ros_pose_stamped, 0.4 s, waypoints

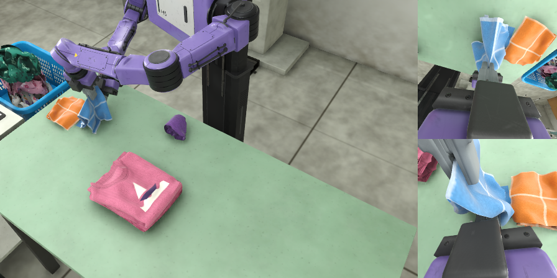R 442 -93 828, 69 42 -59, 52 -86 0, 5. L 450 -81 924, -19 -9 -98, 45 -89 0, 3. Base. Camera 802 919 1835, -43 -48 -76, -74 67 0
right_pose: {position: {x: 0.4423, y: -0.0935, z: 0.8283}, orientation: {x: -0.859, y: -0.238, z: -0.437, w: 0.122}}
right_gripper: {position: 0.0054}
left_pose: {position: {x: 0.4497, y: -0.0806, z: 0.9242}, orientation: {x: 0.967, y: 0.232, z: -0.102, w: 0.025}}
left_gripper: {position: 0.0025}
base: {forward: 0.0000, left: 0.0000, turn_left: 0.000}

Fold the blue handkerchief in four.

right_pose: {position: {x: 0.4422, y: -0.0933, z: 0.8285}, orientation: {x: -0.856, y: -0.243, z: -0.439, w: 0.125}}
right_gripper: {position: 0.0009}
left_pose: {position: {x: 0.4497, y: -0.0804, z: 0.9237}, orientation: {x: 0.966, y: 0.238, z: -0.100, w: 0.027}}
left_gripper: {position: 0.0000}
base: {forward: -0.0002, left: 0.0000, turn_left: 0.000}
